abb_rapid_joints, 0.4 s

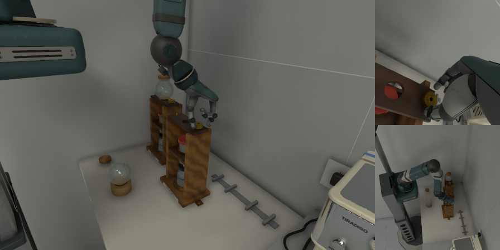R joints 26 45 139 -41 0, 417 -159 294, -1 0 -100, 90 -44 0, 23, tips 10 19 125, 15 70 125, 7 43 74. Torso joints 902. Base. Camera -13 -530 540, 64 65 -41, 72 -69 4
MoveAbsJ [26.1,45.1,138.9,-40.7,-0.3], vmax, fine, tool0;
g_MoveTo 22.6;
Set_thumb [9.6,19.0,124.6];
Set_index [15.3,69.9,125.2];
Set_middle [6.6,43.3,74.3];
Set_torso [902.5];
Set_base [0.0,0.0,0.0];

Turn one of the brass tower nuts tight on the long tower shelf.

MoveAbsJ [22.9,45.3,141.6,-44.1,-0.1], vmax, fine, tool0;
g_MoveTo 16.3;
Set_thumb [18.2,25.8,123.9];
Set_index [15.1,69.5,125.3];
Set_middle [6.1,43.2,74.1];
Set_base [0.2,0.0,0.0];
